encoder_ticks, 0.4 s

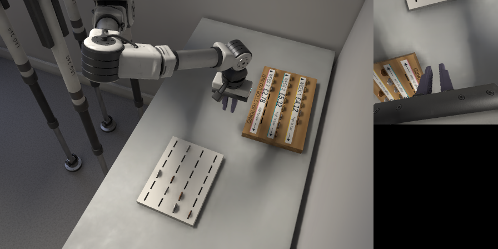R joints 60 110 -100 121 -77 71 139, 655 -3 98, 1 1 -100, -99 -15 -1, 16. Torso joints 609. Base. Camera 897 -682 978, -30 51 -81, 86 51 0
2731,3299,915,3430,1168,2859,3631,16,609,0,0,2048

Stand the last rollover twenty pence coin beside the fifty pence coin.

2918,3288,901,3474,1140,2848,3500,16,608,0,0,2048
